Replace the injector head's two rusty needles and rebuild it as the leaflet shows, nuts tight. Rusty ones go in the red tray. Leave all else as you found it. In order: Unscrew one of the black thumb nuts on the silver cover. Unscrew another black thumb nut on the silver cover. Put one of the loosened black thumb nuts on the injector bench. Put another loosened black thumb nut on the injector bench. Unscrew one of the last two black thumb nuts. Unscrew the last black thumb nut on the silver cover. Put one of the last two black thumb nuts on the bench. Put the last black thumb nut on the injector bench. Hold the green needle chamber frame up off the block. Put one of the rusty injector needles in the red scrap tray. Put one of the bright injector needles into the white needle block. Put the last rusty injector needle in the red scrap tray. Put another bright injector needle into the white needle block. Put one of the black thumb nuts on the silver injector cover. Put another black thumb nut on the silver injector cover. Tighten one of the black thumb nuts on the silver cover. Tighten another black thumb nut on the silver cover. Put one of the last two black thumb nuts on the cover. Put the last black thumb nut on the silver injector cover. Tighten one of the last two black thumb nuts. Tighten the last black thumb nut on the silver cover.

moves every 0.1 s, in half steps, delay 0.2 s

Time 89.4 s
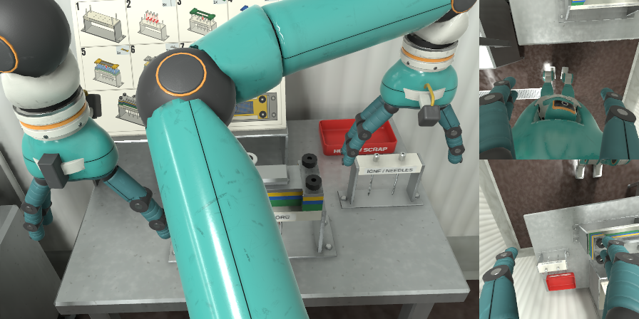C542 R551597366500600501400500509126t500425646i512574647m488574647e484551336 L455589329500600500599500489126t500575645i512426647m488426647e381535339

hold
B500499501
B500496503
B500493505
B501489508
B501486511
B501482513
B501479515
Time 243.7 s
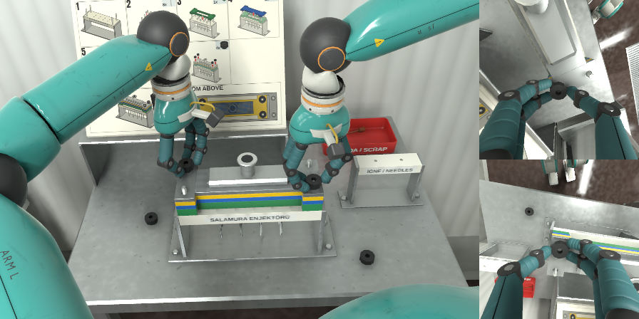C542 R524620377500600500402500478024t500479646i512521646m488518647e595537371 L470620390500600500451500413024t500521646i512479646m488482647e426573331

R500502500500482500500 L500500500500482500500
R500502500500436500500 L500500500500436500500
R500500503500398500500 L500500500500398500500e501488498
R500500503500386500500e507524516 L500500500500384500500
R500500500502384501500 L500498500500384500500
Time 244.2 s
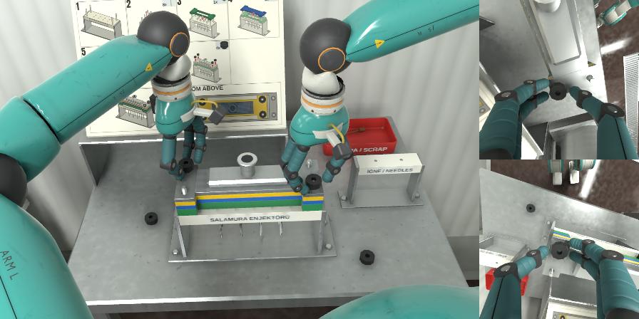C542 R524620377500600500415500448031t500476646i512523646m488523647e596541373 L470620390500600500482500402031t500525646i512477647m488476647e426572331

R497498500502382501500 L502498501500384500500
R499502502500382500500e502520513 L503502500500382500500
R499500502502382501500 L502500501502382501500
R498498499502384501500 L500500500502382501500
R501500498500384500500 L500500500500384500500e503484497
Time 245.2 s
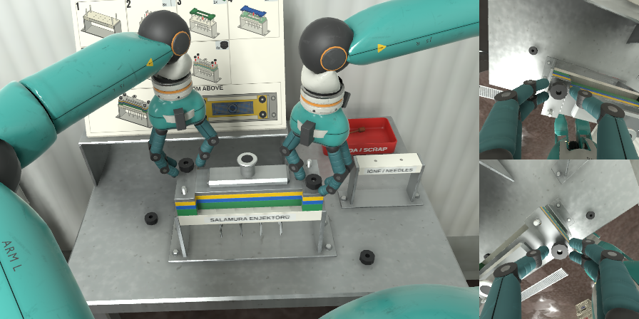C542 R524619377500600500593500464031t500476646i512523646m488523647e599553380 L471620390500600500589500546031t500525646i512477647m488476647e428566330

R501500498500382500500 L499500502502382501500
R501500498502382501500 L500500500502382501500e502484494
R501500498502382501500e502516507 L498500499500384500500
R500500500502384501500 L497498500500384500500
R500502500500382500500 L499498502500382500500
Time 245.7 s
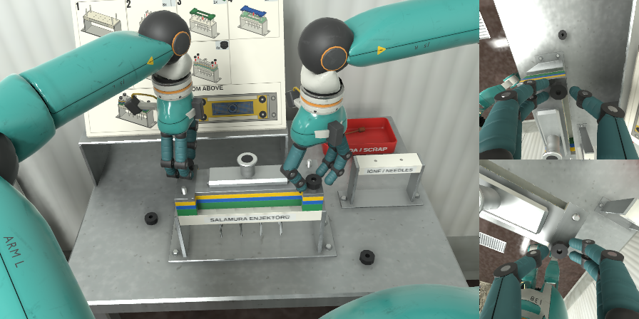C542 R524620377500600500574500568031t500476646i512523646m488523647e599558382 L471620390500600500499500600031t500525646i512477647m488476647e428562329

R503502500500382500500e500516506 L498502499500382500500
R502500501502384501500 L498500499500384500500e505480494
R501498498502384501500 L500498497500382500500
R501500498500384500500 L501498498500384500500
R502502501500384500500t500505500i500495500m500495500e498518506 L500502500500384500500t500494500i500505500m500505500
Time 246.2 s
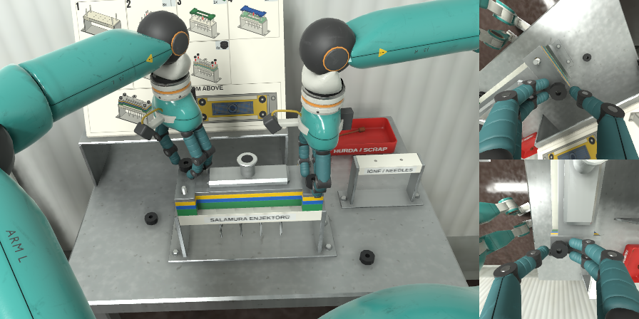C542 R524620377499600500471500596031t500476646i512523646m488523647e599562384 L470620390500600500410500543031t500525646i512477647m488476647e430557327

R500500503502382501500 L500500500500382500500e508480494
R502498501502400501500t500505500m500495500 L501500498502400501500t500494500i500505500m500505500
R500498500500444500500t500505500i500495500m500495500 L501498498502446501500t500494500i500505500m500506500
R500502500t500505500i500495500m500495500 L500502500500484500500t500499500i500505500m500505500
Rt500503500i500501500m500500499 Lt500500499i500505500m500501500
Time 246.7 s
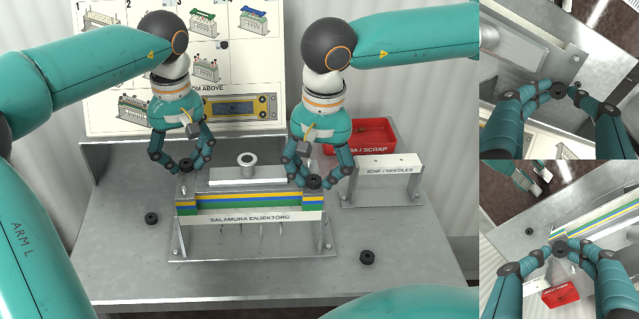C542 R524619377499600500404499528021t500481646i512519647m488519647e599566385 L470620390499600500415500447021t500520646i512481647m488481647e432553326

R500500500500520500500t500507497i500496498m500495498 L500500500498520499500t500494498i500502499m500504499
R500502500500566500500t500514494i500489496m500489496 L500500500500566500500t500485495i500507497m500509497
R498500499500602500500t500521490i500483494m500483494e498480493 L499502502500602500500t500478491i500513494m500515494
R498500499500616500500i500484494 L499500502500616500500t500476489i500516493m500518492
R500500500500616500500t500521490i500484494 L502500501500616500500
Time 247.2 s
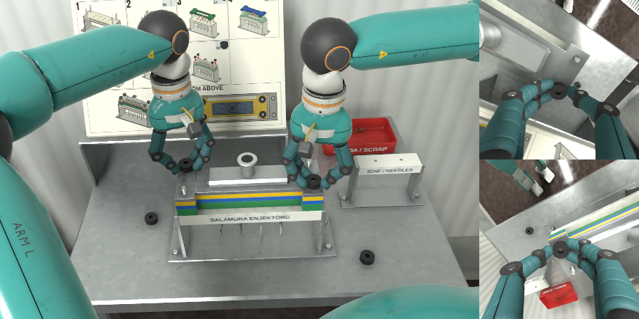C542 R524620377500600500417500555016t500483645i512517646m488516646e599565385 L470620390500600500403500475018t500518646i512484646m488483647e431556327

R499500502498616499500e500482494 L502500501500616500500t500478490i500515494m500518493e498512506
R499500502498618499500 L502500501500618500500
R499500502500618500500 L503500500500618500500
R499500502500618500500e501482493 L503500500500618500500
R500500503500618500500 L503500500499618502500
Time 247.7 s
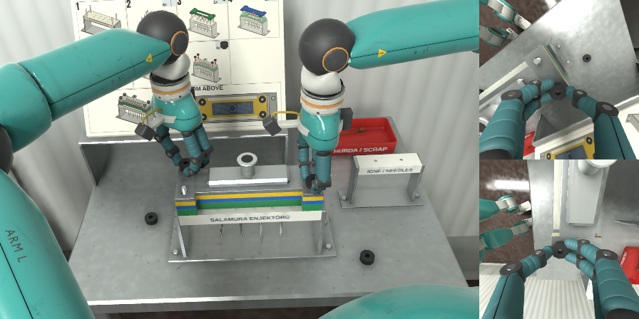C542 R524620376500600500512500599015t500484645i512516646m488515646e599560383 L470620391500600500435500576016t500517646i512485646m488483647e429560328

R500500503498618499500e501476490 L503500500499618502500
R500500503498616499500 L503500500500616500500
R500500503500616500500 L503500497498616499500
R503500503500618500500 L503500497500618500500e499508502
R503500503498618499500 L503500497500616500500
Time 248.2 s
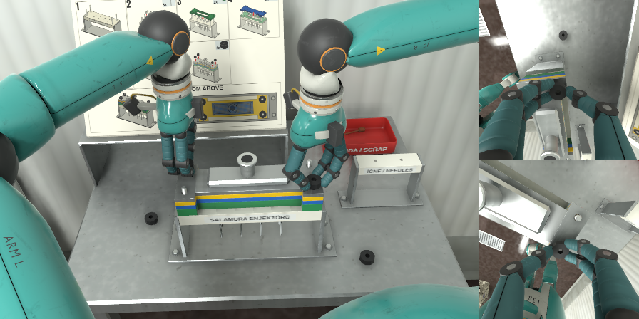C542 R523620377500600500594500533015t500484645i512516646m488515646e598555381 L471620391500600500539500592016t500517646i512485646m488483647e428565329

R503500503498618499500e499478489 L501500496500618500500
R503500503498616499500 L500500497499618502500
R503500500498616499500 L500500497499616502500
R503500500500618497500e496478489 L500500497500616500500
R503500500500616497500 L500500497500616500500
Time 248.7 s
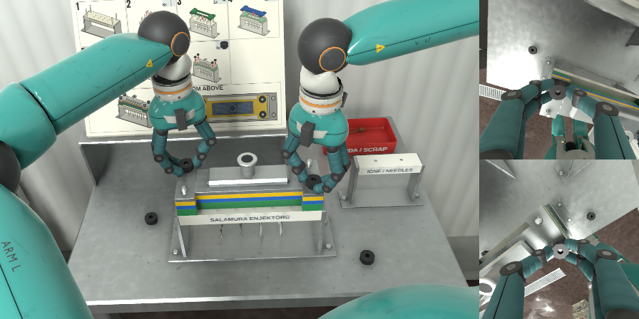C542 R523620377499600500571500430015t500484645i512516646m488515646e598550379 L471620390500600500600500506016t500517646i512485646m488483647e427568330

R503500500500618500500 L500500497500618500500
R504500498500616500500e497474485 L498500499500616500500e499506502
R503500497498616499500 L498500499500616500500
R503500497498616499500 L498500499500616500500
R500500497498616499500e493476484 L498500499500618500500
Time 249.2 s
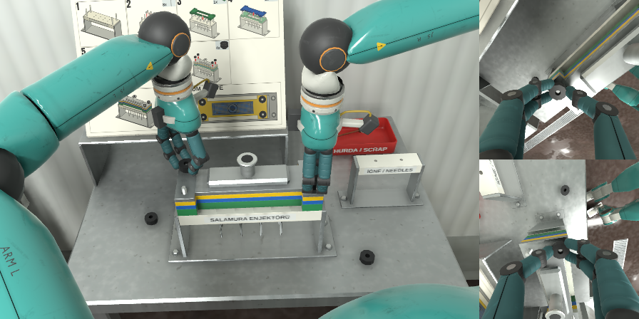C542 R524620377500600501469500405015t500484645i512516646m488515646e597543375 L471620390500600500550500413016t500517646i512485646m488483647e426571330

R500500497498616499500 L497500500500618500500
R500500497500600500500t500513495i500491497m500491497 L497500500500598500500t500486495i500509497m500511496e500500500
R500500497500554500500t500502500i500498500m500498500 L500500500500554500500t500498499i500502499m500502499
R498500499500516500500t500499500i500501500m500501500 L500500500500518500500t500501500i500499500m500499500
Rt500498500i500502500m500502500 Lt500502500i500498500m500498500
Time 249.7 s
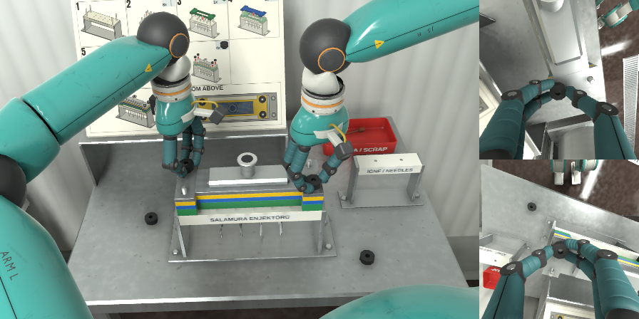C542 R524620377500600501403500474016t500483645i512516646m488516646e595538371 L470620390500600500455500411017t500518646i512484646m488483647e426573330

Rt500497499i500504499m500504499 Lt500503500i500497500m500497500
Rt500495499i500506500m500506500 Lt500505500i500494500m500495500
Rt500494499i500506500m500506500 Lt500505500i500494500
Rt500496500i500503500 Li500496500
Ri500501500
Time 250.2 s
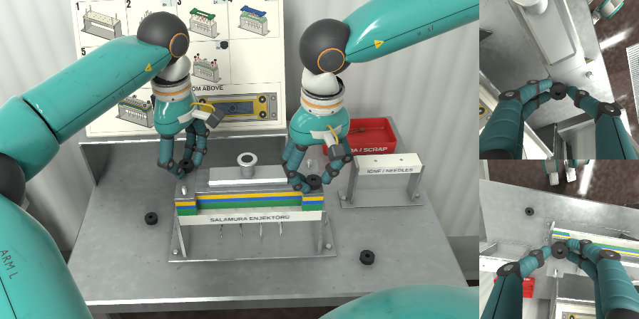C542 R524620377500600500403500477026t500478645i512521646m488520646e595538371 L470620390500600500452500413027t500523646i512479646m488478647e426573331

R500500500500482500500 L500500500500482500500
R500500500500438500500 L500500500500436500500
R502500501500400500500 L500500500500398500500
R500500503500386500500t500501500e508524515 L502500501500386500500
R499500502502384501500 L503500500500384500500
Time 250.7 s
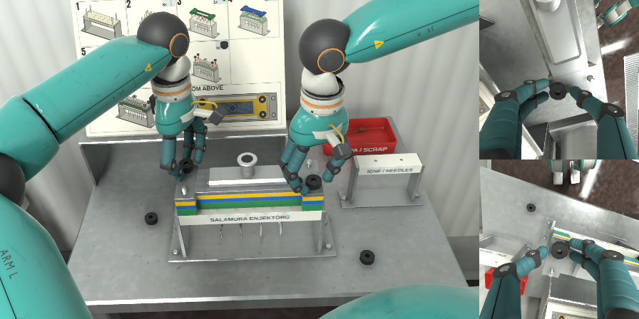C542 R524620377500600500415500447031t500475645i512523646m488524646e596541374 L470620390500600500482500402032t500525646i512477646m488476647e426572330

R498500499502382501500 L503500500500382500500
R500498500500382500500e505520512 L502498501500382500500e503484497
R500500500500384500500 L502500501500384500500
R497500500502382501500 L499500502500382500500
R500502500500382500500e501520511 L499500502500382500500
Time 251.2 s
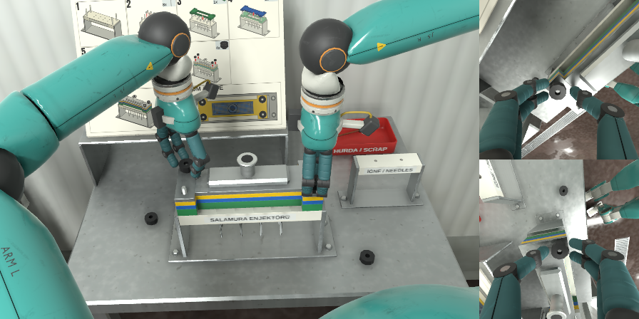C542 R524620377500600500510500400031t500476645i512523646m488524646e598547377 L471620390500600500580500440032t500525646i512477646m488476647e427569330

R500500500500384500500 L500500500500384500500
R498500499502384501500 L500500500502384501500
R498500499502382501500e501518508 L499500502502382501500e504484498
R501500498500382500500 L500498503500382500500
R501500498500384500500 L500500500500384500500
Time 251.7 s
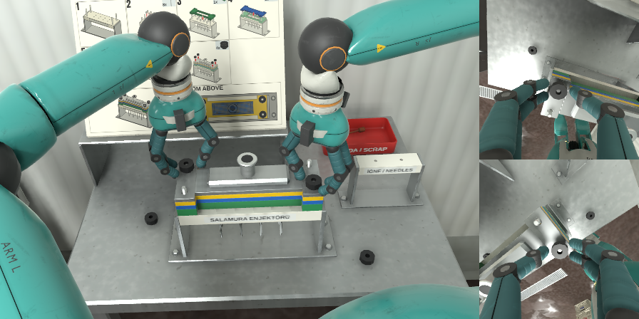C542 R524620377500600500594500465031t500476645i512523646m488524646e598553380 L471620390500600500589500546032t500525646i512477646m488476647e427566329

R500500500502384501500e503518508 L500500500500384500500
R500500500502382501500 L499500502500382500500
R501500498500382500500e500514506 L497500500500382500500e504480495
R501502498500384500500 L498500499500384500500
R501500498502382501500 L498498499500382500500
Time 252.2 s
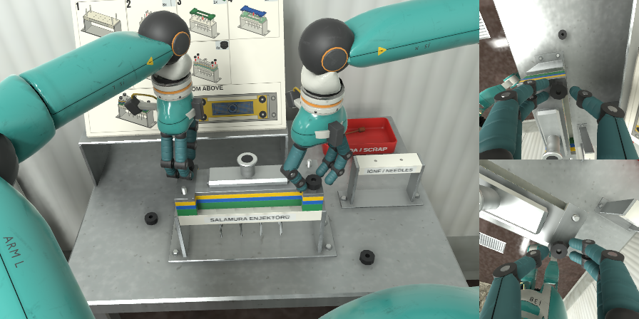C542 R524620377500600500573500568031t500476645i512523646m488524646e599558382 L471620391500600500499500600032t500525646i512477646m488476647e428562329

R500500500502382501500e502518507 L500500500500382500500
R500500500500384500500 L500500500500384500500
R500500500500382500500e500514506 L498500499500382500500
R502502501500384500500 L498500499500384500500
R502500501502382501500t500504500i500496500m500496500 L500498500500384500500t500494499i500504500m500506499
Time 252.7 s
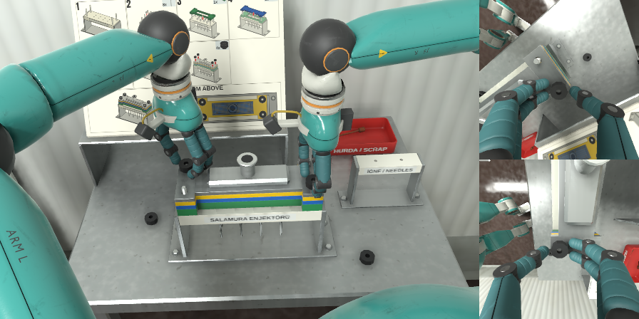C542 R524620377500600500471500596031t500476645i512523646m488524646e599563384 L470620390500600500410500543032t500525646i512477646m488476647e430558328

R502500501500384500500e500516506 L501502498500384500500e508480494
R502500501500402500500t500504500m500496500 L501500498500400500500t500494500i500504501m500506500
R500500500500444500500t500504500i500496500m500496500 L501498498500444500500t500495500i500505500m500505500
Rt500504500i500496500m500496500 Lt500495500i500505500m500505500
R500500500t500504500m500496500 Lt500500499i500506500m500506500
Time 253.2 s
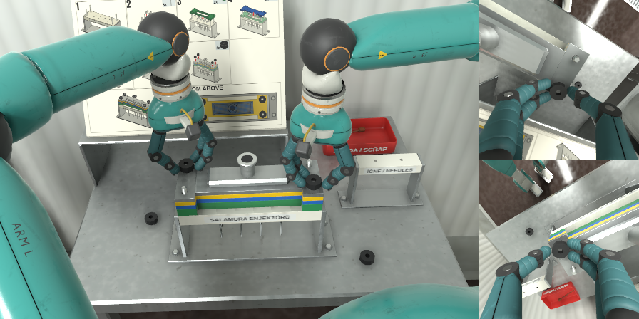C542 R524620377500600500404500528023t500480645i512520646m488520646e599567386 L470620390500600500415500448022t500520646i512480647m488481647e432554327

R500500500500520500500t500502500i500499500m500499500 L500502500500520500500t500498500i500501500m500501500
R500500500500564500500t500510496i500493497m500493497 L500502500500564500500t500491497i500505498m500506498
R500500500500602500500t500517492i500487495m500487495e505482494 L497502500500602500500t500482493i500510495m500511495
R498500499500614500500t500519491i500486494m500486494 L499500502500616500500t500477489i500516493m500517493
R498500499500616500500m500487495e498480493 L502500501500616500500
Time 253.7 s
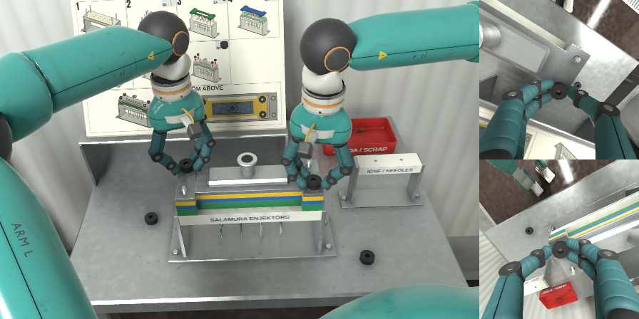C542 R524620377500600500416500554017t500483645i512517646m488517646e599565385 L470620390500600500403500475017t500518646i512484647m488484647e430556327

R500498500498618499500i500486495 L502500501500616500500m500517493
R499498502498618499500e501480493 L502500501500618500500
R499498502500616500500 L503500500500618500500e497510503
R499498502500616500500 L503500500500618500500
R500498503500616500500 L503500500500618500500
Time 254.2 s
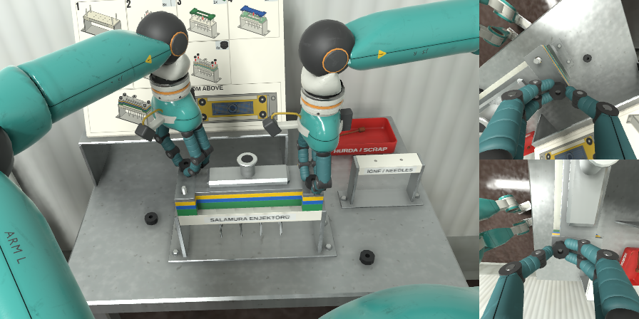C542 R524620376500600500511500599015t500483645i512516645m488515645e599560383 L470620391500600500434500575015t500517645i512485646m488485646e429561328

R500498503500616500500e501484493 L501500498500616500500
R500498503498616499500 L501500498500616500500
R500498503498618499500e498478490 L501500498500618500500
R502498501500616500500 L501500498500616500500
R503498503500616500500 L501500498500616500500
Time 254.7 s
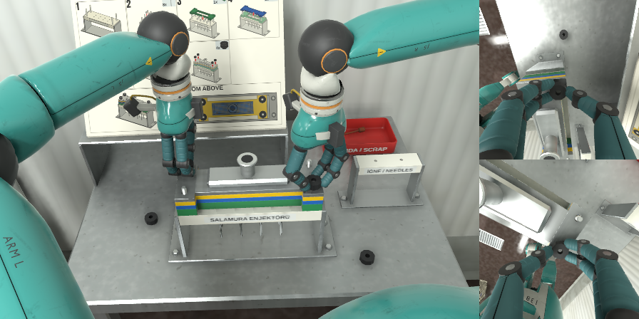C542 R523620377500600500594500535015t500483645i512516645m488515645e598555381 L471620391500600500539500592015t500517645i512485646m488485646e428565329

R503498503498616499500e498480490 L501500498502616501500e496506502
R502498501498616499500 L500500497500616500500
R503498500498618499500 L500500497500618500500
R503498500498616499500e498476487 L500500497500618500500
R503498500498616499500 L500500497500618500500
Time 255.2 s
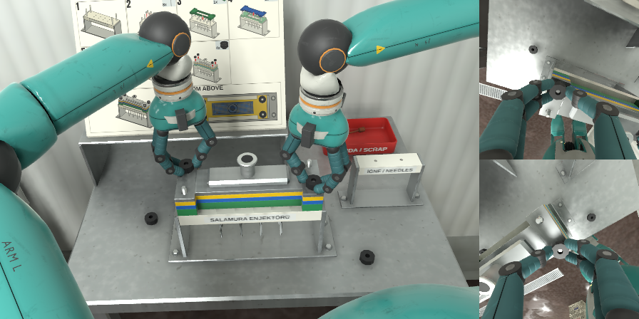C542 R523620377499600500574501432015t500483645i512516646m488515645e598551379 L471620390500600500600500507015t500517645i512485646m488485646e427569330

R503498500498616499500 L498500499500618500500
R503498500498616499500e496476486 L498500499500616500500
R501498498498598499500 L500500500500600500500
R500498497500554500500 L500500500500556500500
Rt500519491i500489496
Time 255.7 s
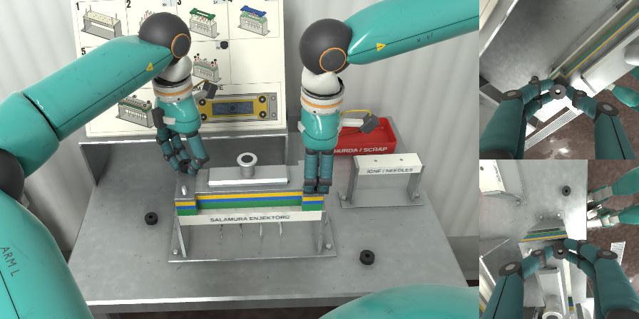C542 R524620377500600500475500403015t500483645i512515645m488516646e597544376 L471620390500600500553500415016t500517645i512484646m488485646e426572330

Lt500479491i500519493m500512495
hold
R498500499500514500500 L506500502500514497500
R498500499500544500500 L506500502500544497500
R498498499500570500500 L506500502500570500500e503500503
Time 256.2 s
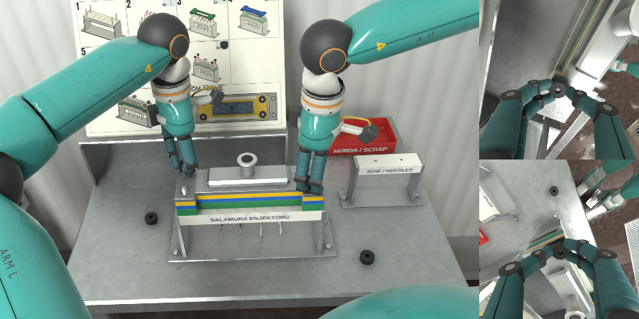C542 R524620377500600500460500408015t500483645i512515645m488517646e597544375 L470620390499600500538500408015t500517645i512483646m488488646e426572330

R498498499499582502500e493480486 L507500501500580500500
R498498499499570502500 L510500501498570499500i500521492m500508497
R496498502500538500500i500491496m500484494 L510500501498540499500i500523491m500507497
Rt500519491m500482493
hold
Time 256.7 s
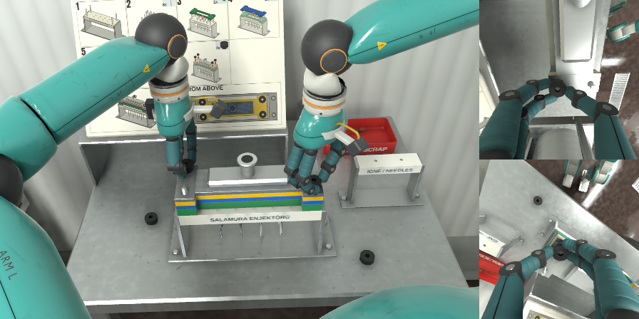C542 R525620377500600500417500445014t500484644i512512645m488518646e596540373 L469620390499600500482500402014t500516645i512480647m488491645e426573330

R496498505
R496498505500514503500 Li500524490m500505497
R496498505500544503500
R496498505502556501500
R495498506502534501500
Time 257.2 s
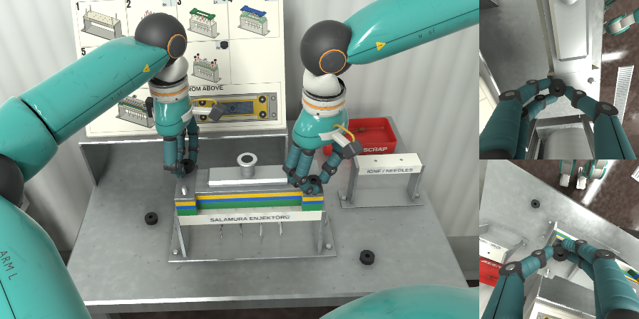C542 R525620376500600499411500454014t500484644i512511644m488518646e596540372 L469621390499600500480500402013t500516645i512480647m488491645e426573330

Ri500496499m500479493
hold
hold
hold
Rt500512496i500498499m500487496 Lt500488495i500516495m500503499
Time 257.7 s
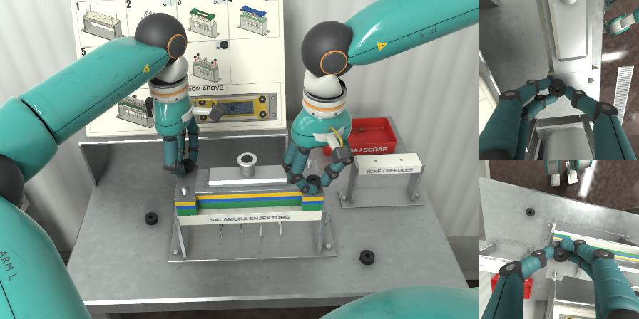C542 R525620376500600500404500473013t500484644i512510645m488519646e596539372 L469621390499600500480500402013t500516645i512480647m488491645e426573330

R495498509500500500500t500502500i500499500m500498500 L513498500501500498500t500498499i500503499m500501500
Rt500499500i500501500m500501500 Lt500501500i500499500m500499500
R496500507502502501500t500498500i500503500m500503500 L510500501498502499500t500502500i500498500m500497500
R498500509t500497499i500504500m500504500 Lt500503500i500497500m500496500
R499496507502498501500t500495500i500510500m500506500 L510496501498498499500t500506500i500495500m500490500
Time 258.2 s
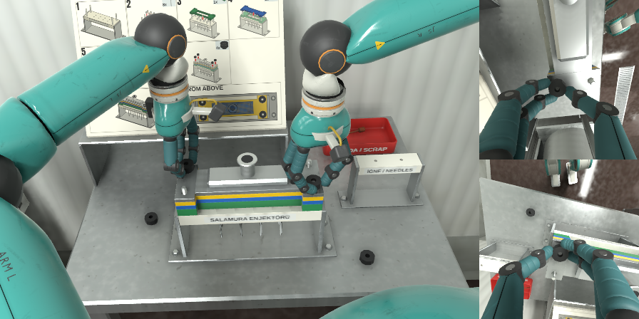C542 R525620376500600499404500473017t500482645i512511645m488520647e596539372 L469620390499600500480500402017t500518645i512478648m488490645e426573330

R502484504t500494500i500512500m500503500 L508484499t500508500m500486501
R506468500500490500500i500512501m500502500 L503470500501494498500i500499499m500486501
R525470492500462500500i500506501 L482468506500468500500t500503500m500490501
R546480486500428500500 L458476512500438500500m500497500
R561490484500404500500i500499500 L442490516500414500500m500501500
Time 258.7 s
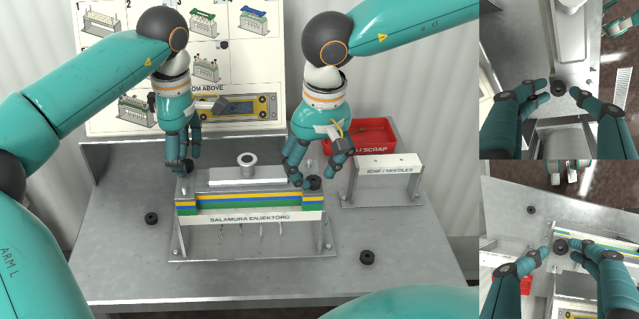C542 R525616377500600500406500466033t500475645i512525646m488525647e600538371 L470616390500600500485500401034t500526645i512474647m488475646e427570330

R568498482500390500500 L433496520500400500500
R569502480501386498500 L432502518502394501500
R565506479503386500500t500499500i500501500m500499500 L436506516502394501500
R554520483500384500500t500505499i500496499m500495499 L446520514500392500500e492498494
R537536490500386500500t500502500i500498500m500499500 L461534512500392500500t500498500i500501500m500502500
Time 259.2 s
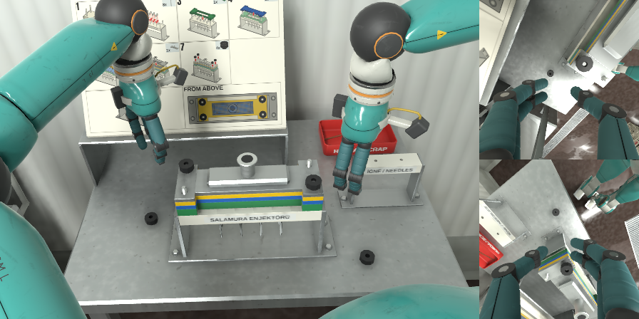C542 R543614372500600500474500403034t500474645i512525646m488525647e619547369 L453614395500600500567500426035t500526645i512475647m488474646e423570327

R518552494501386498500t500507499i500494499m500494499 L478552507500394503500t500495499i500504499m500503500
R504566498501386498500t500499501i500500501m500501500e500526518 L492566503500394500500t500499500i500501500m500502500
R498572499500386500500e490526521 L499572502500394500500t500493498i500505499m500504499
R498572499500384500500e490526521 L500572500502394501500t500501500i500499500m500500501
R501572498502384501500i500501500 L500574500502392501500
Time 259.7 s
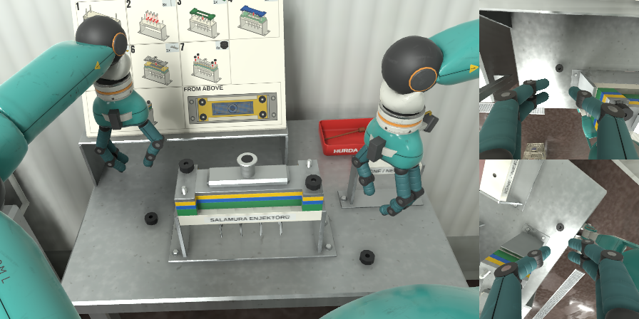C542 R549627369500600500574500432027t500478645i512522646m488521646e623556372 L446627397500600500598500519030t500523645i512477646m488477646e421574327

R501572498502386501500 L500574500500392500500
R500570500500390500500e487532521 L500570500500398500500t500502501
R500566500500398500500e484526518 L499564502500406500500
R500548500502424501500 L497546500500432500500
R501530498502450501500 L498528499502456501500
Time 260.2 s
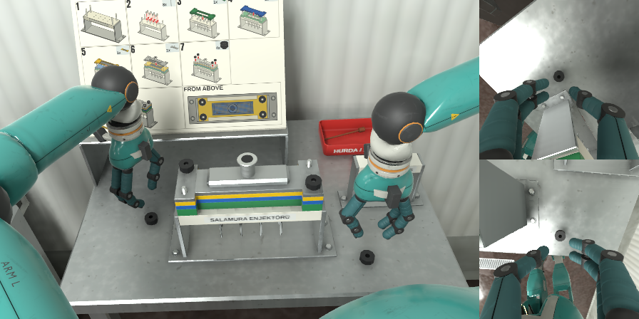C542 R549647369500600500595500532030t500476646i512523647m488523646e619565378 L446647398500600500539500592031t500524645i512476646m488477647e420582328

R501514498500476500500 L501514498502478501500
hold
R500500500500500500500
hold
hold
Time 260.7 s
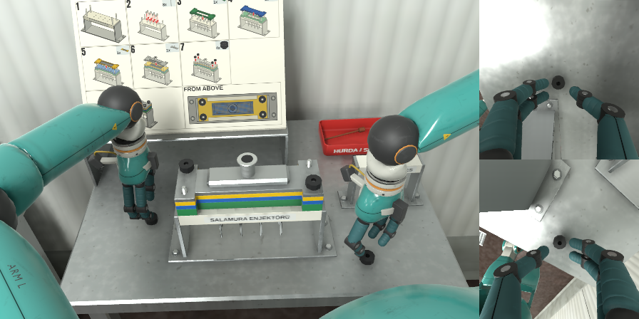C542 R549653369500600500579500561030t500476646i512523647m488523646e619567379 L446653397500600500511500599031t500525646i512476646m488477647e420584328

R500508500 L500508500
R501518498 L500518500
R501530498 L500530500
R498538499 L502538501
R498534499 L503534500
R500522500t500504500i500496500m500496500 L501522498t500495500i500503501m500505500
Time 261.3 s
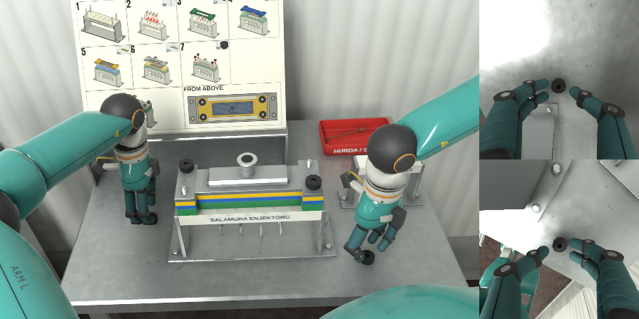C542 R549659369500600500580500561030t500476646i512523647m488523646e617571381 L446659398500600500511500599031t500525646i512476646m488477647e421587329

R500510500t500505500i500495500 L500510500i500504501m500506500
R500504500500498500500t500505500i500495500m500496500 L500504500500498500500t500495500m500506500
Rt500505500i500495500m500496500 Lt500495500i500506500m500506500
R500500500500500500500t500505500i500495500m500496500 L500500500500502500500t500495500i500506500m500506500
Rt500500499i500495500m500501500 Lt500499500i500506500m500501500
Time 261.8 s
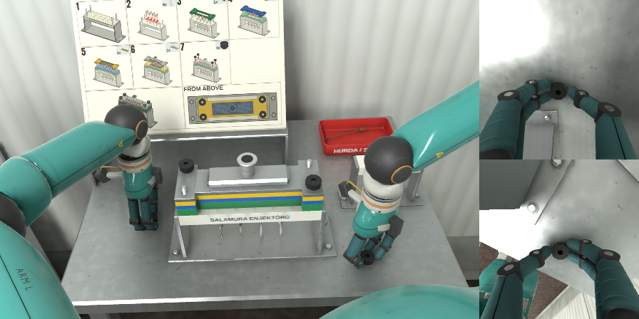C542 R549662369500600500579500561021t500481646i512518647m488519646e616572381 L446662397500600500510500600021t500519646i512481647m488482647e421588329

R500494500500496500500t500504498i500497499m500497499 L500496500500496500500t500496498i500504498m500505498
R500474500500482500500t500512495i500492497m500491497 L500474500500480500500t500487495i500509496m500511496
R500446500502462501500t500520492i500487494m500485495e516468485 L499446502501464498500t500482493i500511495m500513495
R501412498500442500500t500515494i500489495m500489496e524452475 L499414502501444498500
R501388498500426500500t500515494m500488496e524450468 L498392499500428500500m500513495
